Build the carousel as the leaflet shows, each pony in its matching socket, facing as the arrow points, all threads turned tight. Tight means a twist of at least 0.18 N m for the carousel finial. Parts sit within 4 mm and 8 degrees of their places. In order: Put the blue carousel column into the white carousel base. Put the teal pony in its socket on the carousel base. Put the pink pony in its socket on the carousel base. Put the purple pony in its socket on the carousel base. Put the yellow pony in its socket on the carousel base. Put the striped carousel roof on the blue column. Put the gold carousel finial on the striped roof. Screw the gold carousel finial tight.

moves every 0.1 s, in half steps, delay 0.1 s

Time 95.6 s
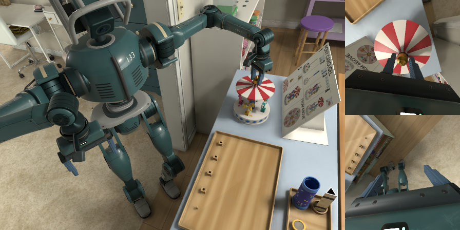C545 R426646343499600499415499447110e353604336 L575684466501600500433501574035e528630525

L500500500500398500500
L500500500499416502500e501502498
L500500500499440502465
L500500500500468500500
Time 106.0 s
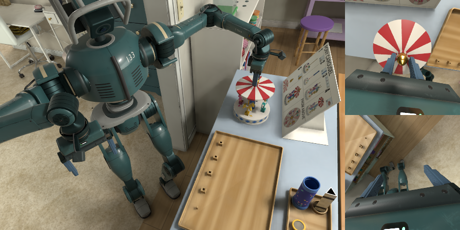C545 R426646343499600499415499447110e353604336 L575685466500600499457500410036e528628525

L500500500498448499500
L503500500500422500500
L500500500500402500500
L500500500500394500500e500502500
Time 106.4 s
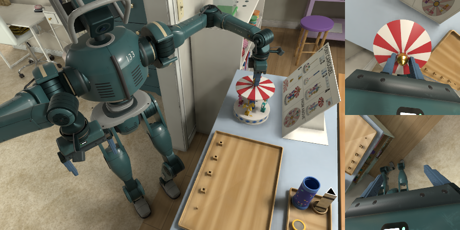C545 R426646343499600499415499447110e353604336 L575685466501600499518499402036e528629525

L500500500500390500500
L500500500497390500500
L500500500498390499500e497506500
L500500500500390500500
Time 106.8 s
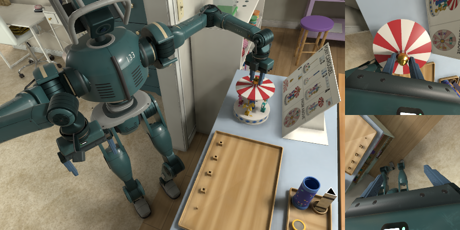C545 R426645343499600499415499447110e353604336 L575685466501600499584498446036e528630525

L501500498500390500500
L500500500500390500500
L500498500498390499500e499502502
L500500500498390499500
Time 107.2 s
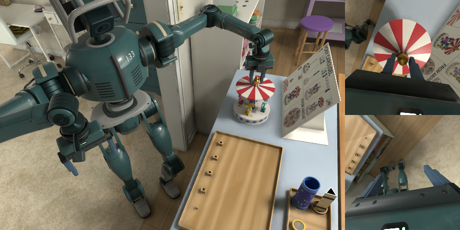C545 R426646343499600499415499447110e353604336 L575685466502600499597499525036e528629525

L500500500499390502500e501504498
L500500500499390502500
L500500500500390500500e501502498
L500500500500390500500
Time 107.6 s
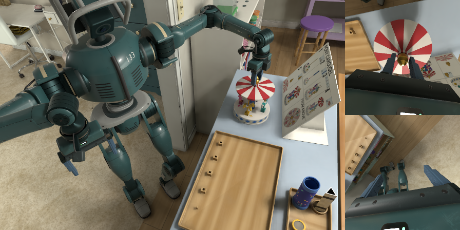C545 R426646343499600499415499447110e353604336 L575685466501600499548500588036e528630525

L500500500500390500500
L500500500500390500500e501502498
L500500500500390500500
L500500500500390500500e501504498
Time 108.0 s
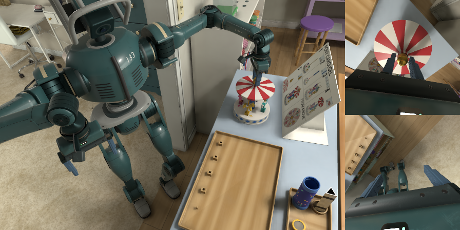C545 R426646343499600499415499447110e353605336 L575685466501600499478501598036e528630525

L500500500500390500500
L500500500500392500500
L500500500500398500500e501502498
Re499494502 L500500500500416500500
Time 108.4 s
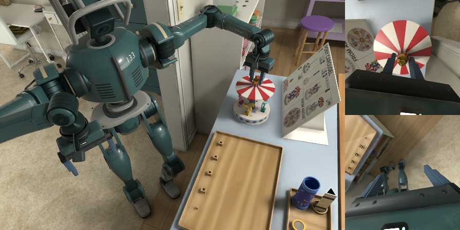C545 R426646343499600499415499447110e354605336 L575685466501600500415501552036e528630525

L500500500500440500464e500504500
L500500500500468500500
hold
hold
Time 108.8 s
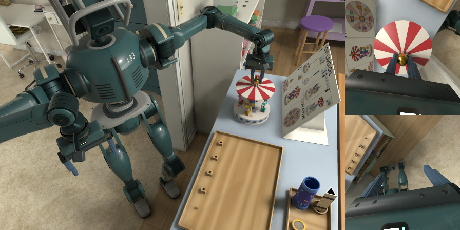C545 R426645343499600499415499447110e353604337 L576685466501600500403501526026e528630525

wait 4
L499498502
hold
hold
L499498502500524500500
L499498502500552500500
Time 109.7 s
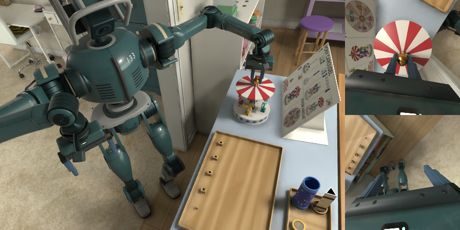C545 R426646343499600499415499447110e353604337 L576685466501600500407501538026e528630525

L499498502500578500500
L499498502500598500500e497504500
L499498502500608500500
L499498502500610500500
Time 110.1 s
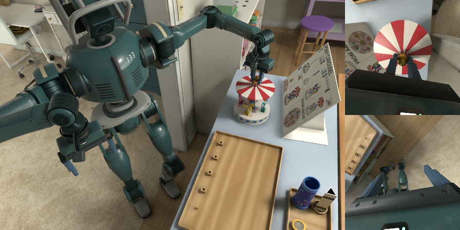C545 R426645343499600499415499447110e353604337 L575685466501600499447501585026e528630525

L499498502500610500500e501500498
L499498502500608500500
L499498502500608500500
L499498502502610501500e501502498
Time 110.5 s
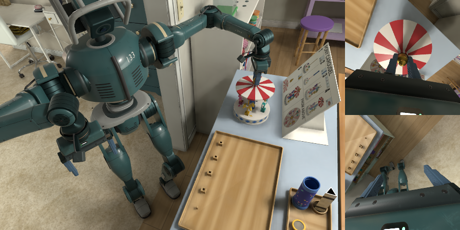C545 R426646343499600499415499447110e353604337 L575685466501600499534501594026e528629525

L497498500502610501500
L498498499500610500500
L498498499500610500500e501498498
L497498500500608500500
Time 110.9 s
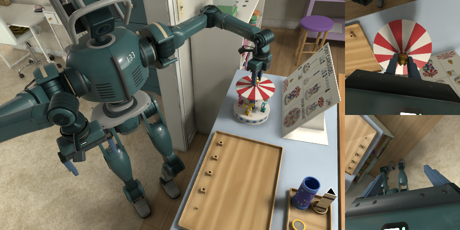C545 R426646343499600499415499447110e353604337 L576685467500600499588500548026e528630525

L497498500500608500500e501500498
L497498500500610500500
L498498499500610500500e502500497
L498498499500606500500
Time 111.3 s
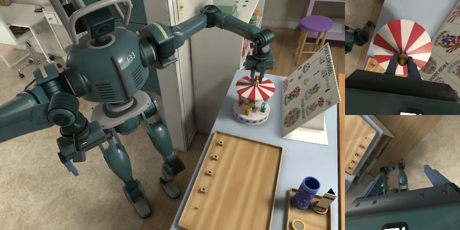C545 R426645343499600499415499447110e353604337 L576685467500600499592499460026e528629525

L497498500500598500500
L497498500500586500500e501502498
L497498500500574500500
L497498500500566500500
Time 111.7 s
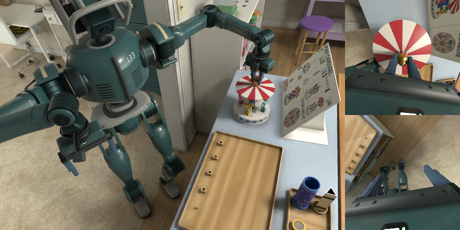C545 R426646343499600499415499447110e353604337 L576685467500600499557499418026e528629525

L497498500500562500500
L497498500500562500500e498504499
L497498500500564500500
L497498500502564501500
